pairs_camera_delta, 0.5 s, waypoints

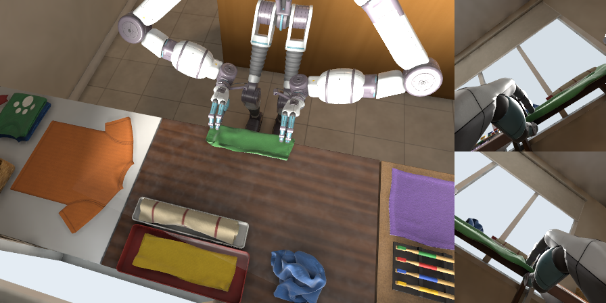R -43 -115 1216, -18 97 15, -19 11 -97, 17, tips 22 41 153, 30 78 156, 6 78 155. L 233 -58 1169, -18 97 14, 20 -11 97, 21, tips 22 -39 153, 30 -80 155, 6 -79 155. Base. Camera 1812, -7 -45 -89

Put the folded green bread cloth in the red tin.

R: position x=-1 y=-2 z=-8 rotation rx=+5.1 ry=+0.8 rz=-0.8 grip=-16 thumb thumb_x=+0 thumb_y=+9 thumb_z=+0 index index_x=+0 index_y=-5 index_z=-1 middle middle_x=+0 middle_y=-11 middle_z=-1 | L: position x=-1 y=-2 z=-9 rotation rx=+4.8 ry=+1.1 rz=-0.9 grip=-18 thumb thumb_x=+0 thumb_y=-7 thumb_z=+0 index index_x=+0 index_y=+12 index_z=-1 middle middle_x=+0 middle_y=+11 middle_z=-1 | base forward=+0 left=+0 turn_left=+0.0
